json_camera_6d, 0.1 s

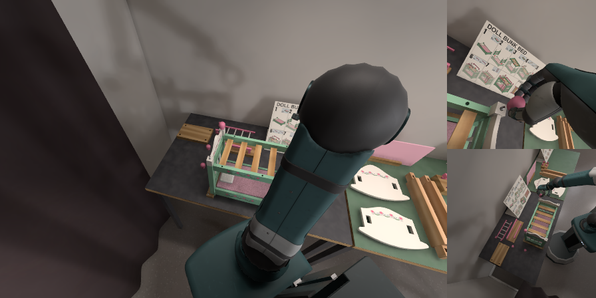R 352 -52 742, 0 64 76, 54 -64 54, 20, tips 15 29 125, 21 65 125, 4 64 125. Base. Camera 895, 0 -64 -77
{"arm": {"position": [0.352, -0.052, 0.742], "rotation": [-0.839, -0.415, 0.353, 0.545, -0.642, 0.539], "gripper": 0.020, "thumb": [0.015, 0.029, 0.125], "index": [0.021, 0.065, 0.125], "middle": [0.004, 0.064, 0.125]}, "base": [0.000, 0.000, 0.000]}

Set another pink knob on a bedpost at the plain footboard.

{"arm": {"position": [0.348, -0.051, 0.743], "rotation": [-0.834, -0.425, 0.352, 0.552, -0.635, 0.540], "gripper": 0.006, "thumb": [0.016, 0.041, 0.122], "index": [0.021, 0.058, 0.123], "middle": [0.004, 0.060, 0.123]}, "base": [0.000, 0.000, 0.000]}
